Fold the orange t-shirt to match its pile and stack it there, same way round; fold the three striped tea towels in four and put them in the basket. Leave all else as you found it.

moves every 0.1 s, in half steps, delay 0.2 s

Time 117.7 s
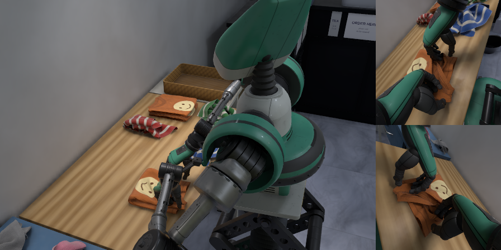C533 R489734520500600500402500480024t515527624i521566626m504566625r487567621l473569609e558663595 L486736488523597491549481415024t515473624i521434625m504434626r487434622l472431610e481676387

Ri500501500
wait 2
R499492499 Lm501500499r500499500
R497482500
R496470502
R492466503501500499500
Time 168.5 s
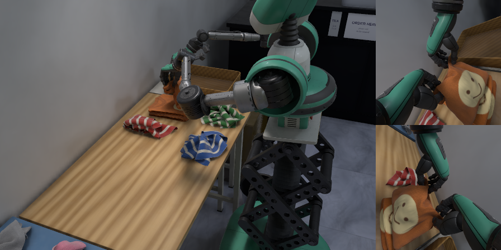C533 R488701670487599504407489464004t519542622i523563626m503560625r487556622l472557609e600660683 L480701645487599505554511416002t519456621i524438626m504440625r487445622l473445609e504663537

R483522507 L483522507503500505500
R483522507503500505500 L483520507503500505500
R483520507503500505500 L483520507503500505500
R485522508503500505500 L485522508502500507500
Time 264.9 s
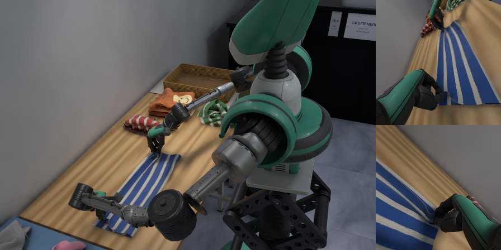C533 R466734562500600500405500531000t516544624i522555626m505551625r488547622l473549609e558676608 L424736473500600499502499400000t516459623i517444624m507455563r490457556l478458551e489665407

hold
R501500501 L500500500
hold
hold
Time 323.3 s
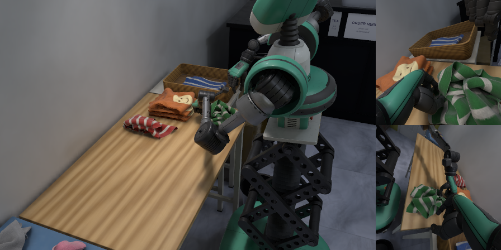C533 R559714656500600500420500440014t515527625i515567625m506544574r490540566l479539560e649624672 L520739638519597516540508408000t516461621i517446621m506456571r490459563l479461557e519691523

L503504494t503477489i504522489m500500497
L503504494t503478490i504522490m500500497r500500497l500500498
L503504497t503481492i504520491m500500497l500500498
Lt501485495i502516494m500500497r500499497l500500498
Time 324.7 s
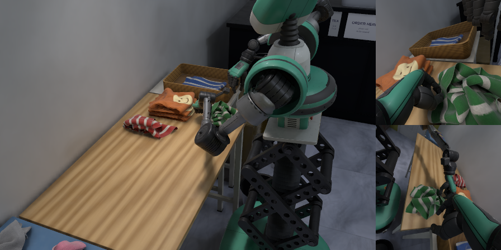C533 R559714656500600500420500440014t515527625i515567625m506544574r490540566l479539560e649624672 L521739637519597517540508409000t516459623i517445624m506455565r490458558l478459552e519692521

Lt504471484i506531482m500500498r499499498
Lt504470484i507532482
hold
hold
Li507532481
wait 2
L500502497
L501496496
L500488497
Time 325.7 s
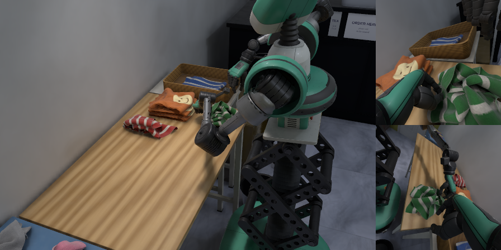C533 R559714656500600500420500440014t515527625i515567625m506544574r490540566l479539560e649624672 L521739637519597517540508409000t516459623i516445625m507455563r489457556l478459551e519692521

L499480499
L497476497
L497476497
L497476497
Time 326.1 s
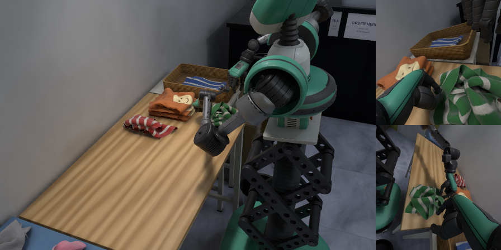C533 R559714656500600500420500440014t515527625i515567625m506544574r490540566l479539560e649624672 L521735636519597517540508408000t516459623i516445625m507455563r489457556l478459551e518691520

L497476497
L499480499
L500484497
L500486497
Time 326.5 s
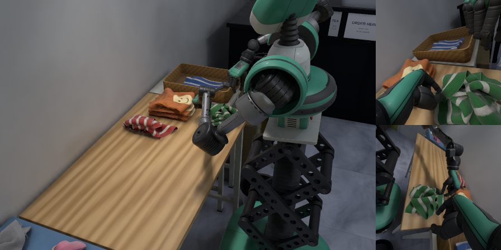C533 R559714656500600500420500440014t515527625i515567625m506544574r490540566l479539560e649624672 L520731636519597517540508409000t516459623i516445625m507455563r489457556l478459551e517690520

L500490500
L500494500
hold
hold
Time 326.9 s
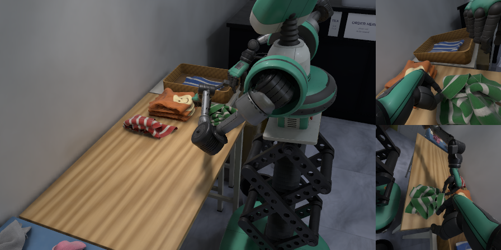C533 R559714656500600500420500440014t515527625i515567625m506544574r490540566l479539560e649624672 L520729635519597517540508408000t516459623i516445625m507455563r489457556l478459551e516689520

hold
hold
hold
L501500501
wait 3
L500488497499498501500
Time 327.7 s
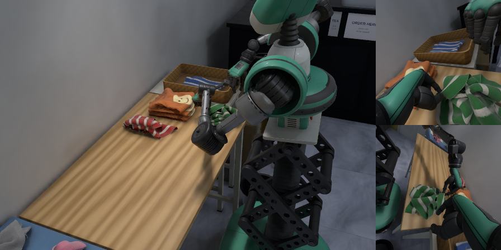C533 R559714656500600500420500440014t515527625i515567625m506544574r490540566l479539560e649624672 L520729635519597517540508408000t516459623i516445625m507455563r489457556l478459551e516689520

L498474496495494503500
L498458493493492505500
L497448492492492506500
L498444490489490506500
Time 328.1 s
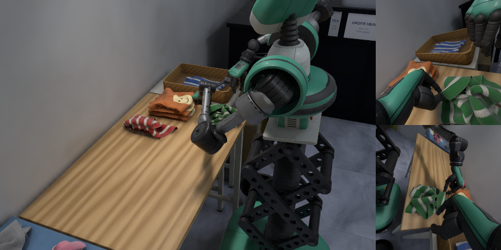C533 R559714656500600500420500440014t515527625i515567625m506544574r490540566l479539560e649624672 L520724634517598514543506410000t516459623i516445625m507455563r489457556l478459551e515688521

L498444490489490506500
L497444492489490506500e481474521
L497444489491490508500
L495446485492492506500
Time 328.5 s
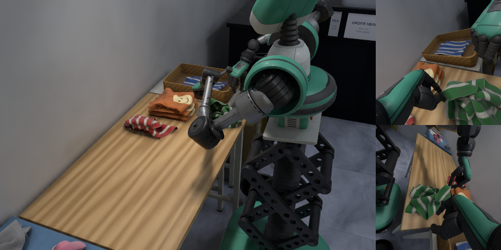C533 R559714656500600500420500440014t515527625i515567625m506544574r490540566l479539560e649624672 L519710632510599507550501413000t516459623i516445625m507455563r489457556l478459551e512684525

L495446482493492505500
L496448478496492504500
L494448476496492504500
L493448475496494504500
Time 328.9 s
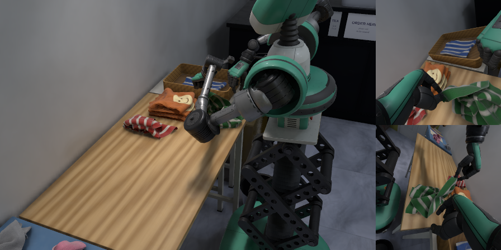C533 R559714656500600500420500440014t515527625i515567625m506544574r490540566l479539560e649624672 L518700628507600504555500416000t516459623i516445625m507455563r489457556l478459551e509680527

L493448475496494504500
L492450476496492504500e485472502
L493452478496492504500t504470484e477462501
L495454479496494504500e473452497
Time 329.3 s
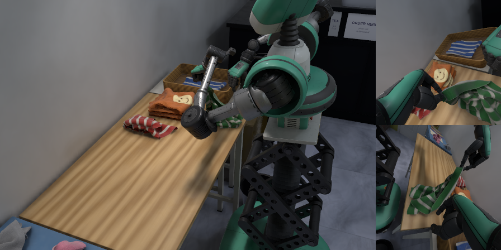C533 R559714656500600500420500440014t515527625i515567625m506544574r490540566l479539560e649624672 L517689623503600502559500419000t515458623i516445625m507455563r489457556l478459551e507675527

L496460480496494504500e474452496
L496468486e480460495
L497480489499498501500e487472496
Le493484499
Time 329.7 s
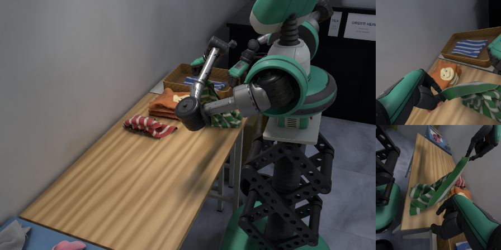C533 R559714656500600500420500440014t515527625i515567625m506544574r490540566l479539560e649624672 L516681619500600500562500422000t515458623i516445625m507455563r489457556l478459551e502666526

hold
L500498500
hold
hold
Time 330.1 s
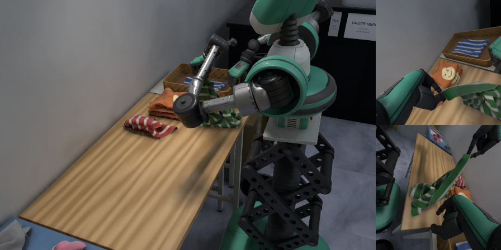C533 R559714656500600500420500440014t515527625i515567625m506544574r490540566l479539560e649624672 L515679618500600500563500422000t515458623i516445625m507455563r489457556l478459551e500664526

hold
hold
hold
hold
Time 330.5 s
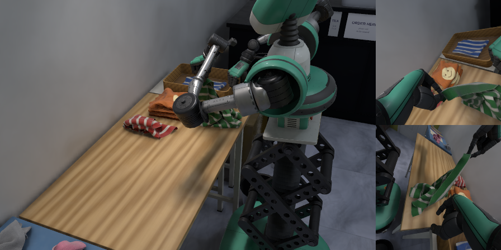C533 R559714656500600500420500440014t515527625i515567625m506544574r490540566l479539560e649624672 L515679618500600500563500422000t515458623i516445625m507455563r489457556l478459551e500664526

hold
hold
hold
hold
hold
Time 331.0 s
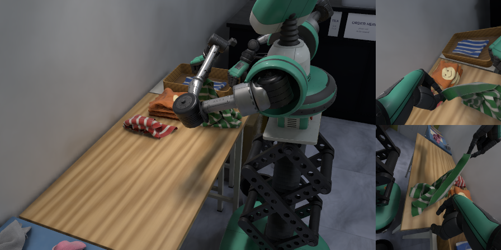C533 R559714656500600500420500440014t515527625i515567625m506544574r490540566l479539560e649624672 L515679618500600500563500422000t515458623i516445625m507455563r489457556l478459551e500664526

L497496492
L493492483
L490486472
L487482464
L485480460
L484480461
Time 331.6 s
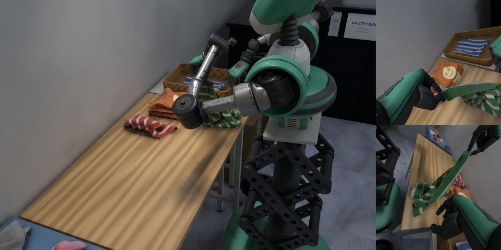C533 R559714656500600500420500440014t515527625i515567625m506544574r490540566l479539560e649624672 L514677614500600500563500422000t515458623i516445625m507455563r489457556l478459551e499663521

L487482464499498499500
L488484468
L490488478
L494492486
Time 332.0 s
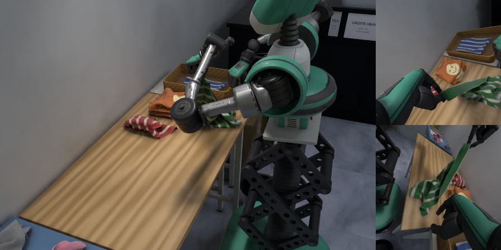C533 R559714656500600500420500440014t515527625i515567625m506544574r490540566l479539560e649624672 L510673605501600500563500423000t515458623i516445625m507455563r489457556l478459551e498663514

L498496493
hold
hold
hold
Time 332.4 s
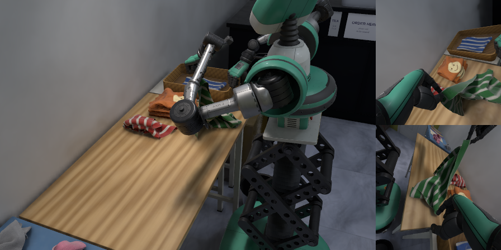C533 R559714656500600500420500440014t515527625i515567625m506544574r490540566l479539560e649624672 L510672603501600500563500423000t515458623i516445625m507455563r489457556l478459551e498662513

hold
hold
hold
hold
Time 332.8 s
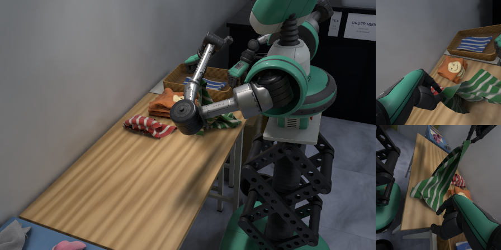C533 R559714656500600500420500440014t515527625i515567625m506544574r490540566l479539560e649624672 L510672603501600500563499423000t515458623i516445625m507455563r489457556l478459551e498662513

hold
hold
hold
hold
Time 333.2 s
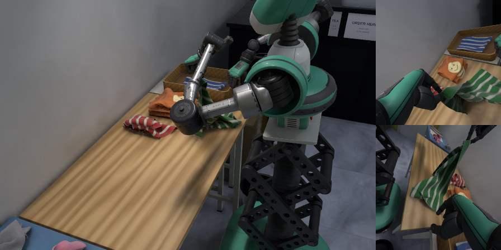C533 R559714656500600500420500440014t515527625i515567625m506544574r490540566l479539560e649624672 L510672603501600500563499423000t515458623i516445625m507455563r489457556l478459551e498662513

hold
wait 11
R490502499500496500500
R477508496500490500500t500498500i500502500
R464514492500484500500
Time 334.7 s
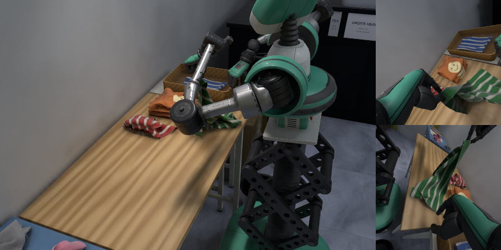C533 R559714656500600500420500440014t515527625i515567625m506544574r490540566l479539560e648624672 L510672603501600500563499423000t515458623i516445625m507455563r489457556l478459551e498662513

R456516490500482500500 L499500499
R451516491500480500500
R451516491500478500500
R451516491500478500500
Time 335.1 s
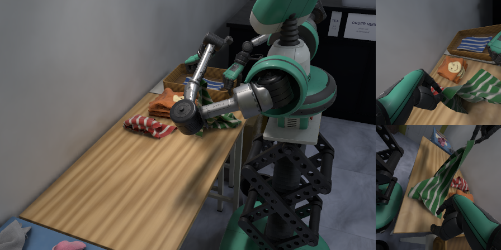C533 R550718654500600500430500429016t515525625i515569625m506544574r490540566l479539560e639632679 L510672603501600500563499423000t515458623i516445625m507455563r489457556l478459551e498662513

R453518490501480501500
R453522490501480501500
R457526491500480500500
R460530491500482500500
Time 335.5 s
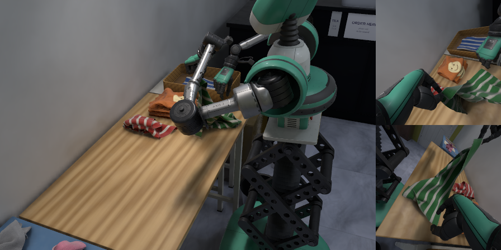C533 R540722652500600500442500419016t515525625i515569625m506544574r490540566l479539560e627641684 L510672603500600500563499423000t515458623i516445625m507455563r489457556l478459551e498662513

R463534491500484500500
R468536493500486500500
R476538494501490501500
R486540498501494501500
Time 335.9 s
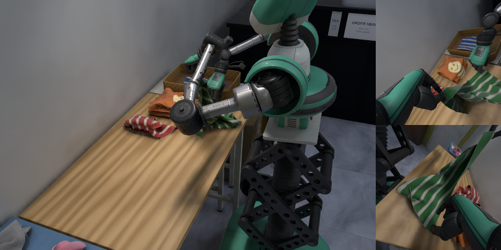C533 R532728650501600500451500413016t515525625i515569625m506544574r490540566l479539560e616649685 L510672603500600500563499423000t515458623i516445625m507455563r489457556l478459551e498662513

R496538499
R500530500
R500520500
R500510500
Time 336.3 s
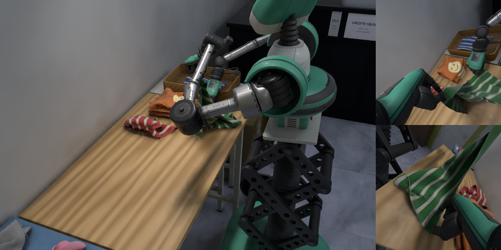C533 R530737650500600500455500411016t515525625i515569625m506544574r490540566l479539560e612653685 L510672603501600500563499423000t515458623i516445625m507455563r489457556l478459551e498662513

hold
hold
hold
R500500500
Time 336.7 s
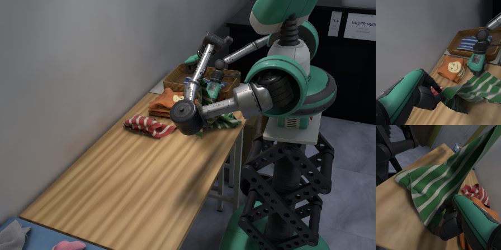C533 R530739650500600500455500411016t515525625i515569625m506544574r490540566l479539560e611654685 L510672603501600500563499423000t515458623i516445625m507455563r489457556l478459551e498662513

R500502500
R500504500
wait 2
Rt500502500i500498500
Rt500509498i501493498m500500499r500500499l500500499
Rt501518495i502484496m500500497r500500497l500500497
R501504499t502524492i503479493l501500497
Rt502522492i503480493m500500497r500500497
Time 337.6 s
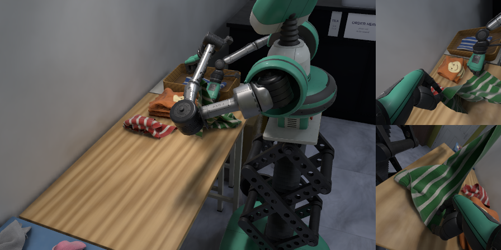C533 R530739650500600501455501411006t515532623i516562624m506544573r490540565l478539559e611654685 L510672603501600500563499423000t515458623i516445625m507455563r489457556l478459551e498662513

R500500500t502521491i503481491m500500497r500500497l501501498
R500502500t502517494i503485494m500500497l501500498
Rt501512496i501489496m500500497r500500497l500500498
R500504500t499506498i499493498m500500497r500500497l500500498
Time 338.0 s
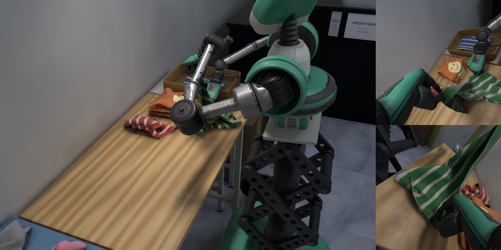C533 R530740650500600500455500411000t517541621i519555622m506544569r490540561l479540556e611654684 L510672603501600500563499423000t515458623i516445625m507455563r489457556l478459551e498662513

Rt498503499i497497499m500500497l500500498
Rt500501500i500498500
Rt500499501i499500501m500500501r500500501l501500500
R500504500t500496502i499506502m500500508r500500507l500499506
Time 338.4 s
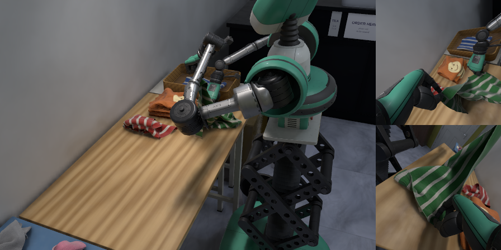C533 R530739650500600500455500411000t516540622i517555623m506544566r490540559l479540553e611654684 L510672603500600500563500423000t515458623i516445625m507455563r489457556l478459551e498662513

Rt500503500i499499500m500500506r500501505l500500505
R501504501t501511497i501492497m500500501r499501501l500500501
Rt502520492i503482492m500500497r500500497
Rt503526487i505475487r500500497
Rt504528485i506473485m500500497r500500497l501501498
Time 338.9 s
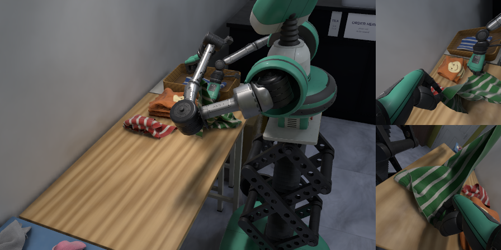C533 R530739650500600500455500411000t516541622i516556624m506544570r490540562l479540556e611654684 L510672603501600500563499423000t515458623i516445625m507455563r489457556l478459551e498662513

Rt504528485m500500497r500500497l501501498
R500502500t504528485i506472485m500500497r500500497l500501498
R500504500m500500497r500501497l500500498
Rt504529485m500500497l500500498
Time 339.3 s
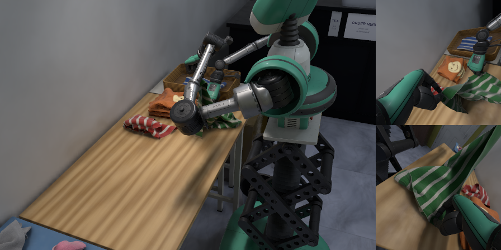C533 R530739650500600500455500411000t516542622i516556624m507544567r490540559l479540554e611654684 L510672603501600500563499423000t515458623i516445625m507455563r489457556l478459551e498662513

Rl500501498
Rm500501498r499501499
Ri506471484
Rr499501499
Rr500502499
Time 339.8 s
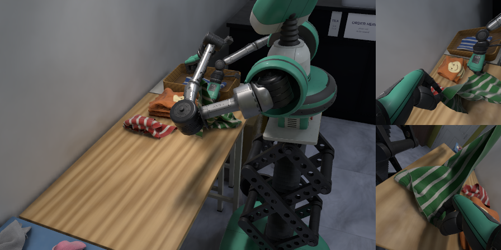C533 R530739650500600500455500411000t516542622i516556624m507545563r490543556l478542551e611654684 L510672603501600500563499423000t515458623i516445625m507455563r489457556l478459551e498662513

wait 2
R500490497 L500498500
R500474497 L499496499
R497456497 L497494497
R497444495 L495494493
R497438492 L492492485
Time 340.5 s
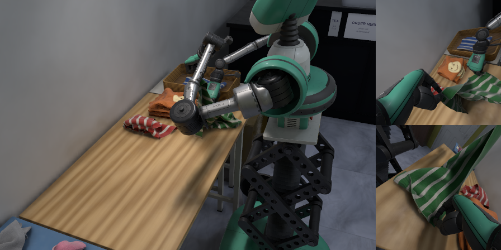C533 R529736650500600500455500411000t516542622i516556624m507545563r490543556l478542551e613652685 L509672603501600500563499423000t515458623i516445625m507455563r489457556l478459551e498662512

R494436492500502500500 L490490478501498501500
R492438491499504499500 L486488471500496500500
R491438489500506500500 L483486466500494500500
R491440489500506500500 L480486463500494500500
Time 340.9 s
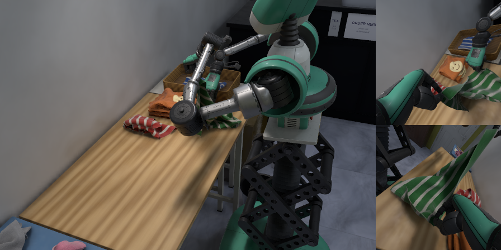C533 R528723648500600500454500411000t516542622i516556624m507545563r490543556l478542551e615648685 L508670599500600500564500423000t515458623i516445625m507455563r489457556l478459551e498662508

R491438489 L481486461499494501500
R491440489499504499500 L481486461499494501500
R490440491 L482486463500494500500
R491438489499504501500 L482488463500494500500
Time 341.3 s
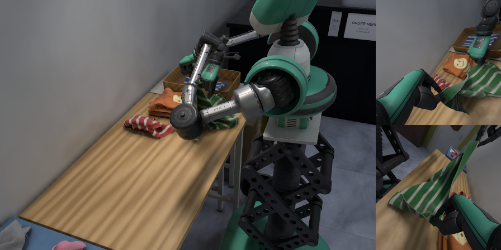C533 R527709646500600500451500413000t516542622i516556624m507545563r490543556l478542551e616645685 L503667591500600500567500426000t515458623i516445625m507455563r489457556l478459551e498661501

R491438489499506501500 L480486463500494500500
R492438491500506500500 L481486461500494500500e504488463
R491440489500504500500 L481486461500494500500e505488461
R489442488500504500500 L479486460500494500500e508490461
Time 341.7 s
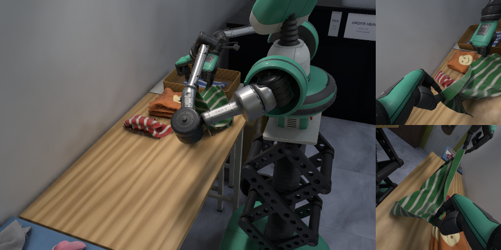C533 R525696644500600500447500415000t516542622i516556624m507545563r490543556l478542551e616643686 L499664583500600500571500429000t515458623i516445625m507455563r489457556l478459551e499660493

R488444486500506500500 L478490456497492500500
R488448484499508499500 L476492449497492500500
R486452482499508499500 L474492445500492500500
R486452480500508500500e482490502 L473494443500492500500
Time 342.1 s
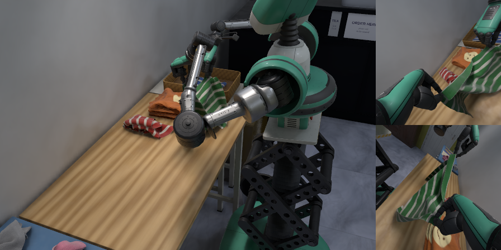C533 R522684641500600500444500417000t516542622i516556624m507545563r490543556l478542551e613642686 L495662574500600500574500433000t515458623i516445625m507455563r489457556l478459551e502658484

R486452480500508500500 L473494443500492500500
R485452481500508500500 L474492445500492500500
R486452482500508500500 L474494445500492500500
R486452482500508500500 L473494446500492500500
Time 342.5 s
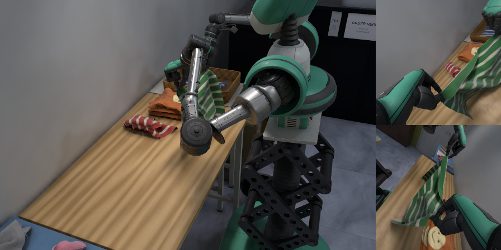C533 R519672636500600500438500421000t516542622i516556624m507545563r490543556l478542551e608641686 L489660560500600500579500438000t515458623i516445625m507455563r489457556l478459551e507656472

R486454482500508500500 L473494446500490500500
R486456482500508500500 L476494449500492500500
R489462485500506500500 L479494457500494500500
R492472488500506500500 L484494467500494500500
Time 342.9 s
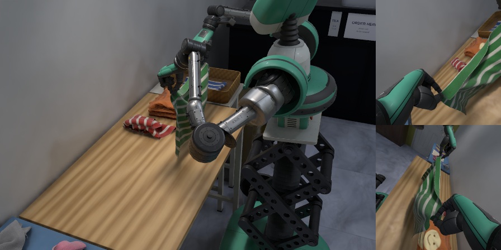C533 R516664633500600500434500425000t516542622i516556624m507545563r490543556l478542551e602640686 L484659550500600500582501443000t515458623i516445625m507455563r489457556l478459551e515653461

R495480493 L490496478
L495498488
hold
R500500500 L500500500
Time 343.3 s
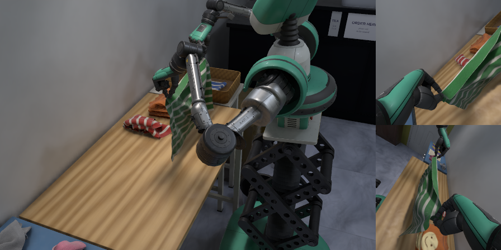C533 R515658631500600500432500427000t516542622i516556624m507545563r490543556l478542551e599639686 L481658543500600500584501445000t515458623i516445625m507455563r489457556l478459551e519650456

hold
hold
hold
B500501500
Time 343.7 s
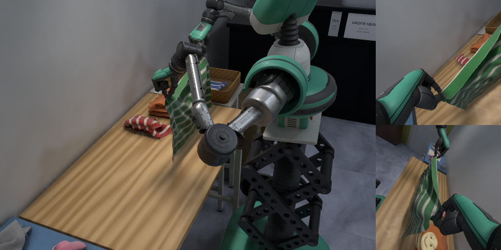C533 R515658631500600500432500427000t516542622i516556624m507545563r490543556l478542551e599639686 L481658543500600500584501445000t515458623i516445625m507455563r489457556l478459551e519650456

B500506500
B500514500
B500523500
B500531500
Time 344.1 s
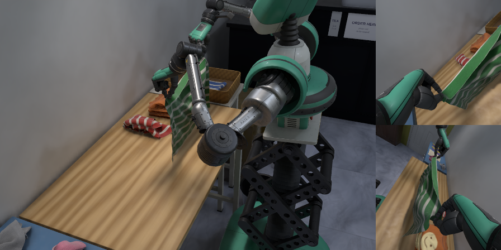C533 R514658630500600500432500427000t516542622i516556624m507545563r490543556l478542551e598639684 L481658542499600500584500445000t515458623i516445625m507455563r489457556l478459551e518650454

B500539500
B500546500
B500551500
B500554500
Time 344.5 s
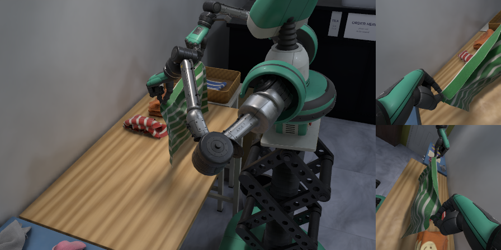C533 R509658616500600500432500427000t516542622i516556624m507545563r490543556l478542551e592639669 L475658529499600500584501445000t515458623i516445625m507455563r489457556l478459551e512650439

B500556500
B500558500
B500558500
B500557499
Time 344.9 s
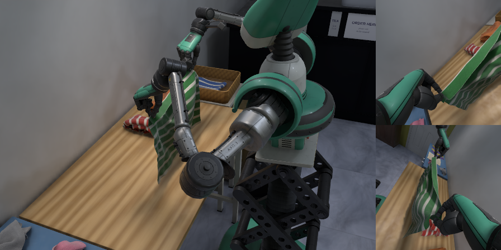C533 R501658594500600500432500427000t516542622i516556624m507545563r490543556l478542551e584639646 L467658506499600500584501445000t515458623i516445625m507455563r489457556l478459551e503650416

B500554499
B500550500
B500544501
B500537500
